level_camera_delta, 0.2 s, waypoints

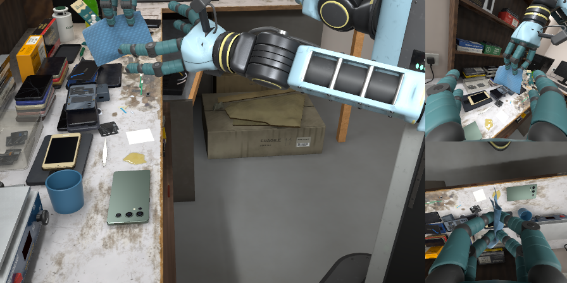R -173 273 876, 0 100 0, -1 0 -100, 0, tips 18 -7 131, 19 8 132, -19 7 133, -19 -8 133. L -95 267 748, -83 4 56, 53 -28 80, 112, tips 19 66 131, 19 -66 131, -19 -66 131, -19 66 131. Camera 599, 0 53 85, 100 0 0

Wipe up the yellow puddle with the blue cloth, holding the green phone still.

R500500501499501501500t500526483i500463472m500459469r500541469 L500501500
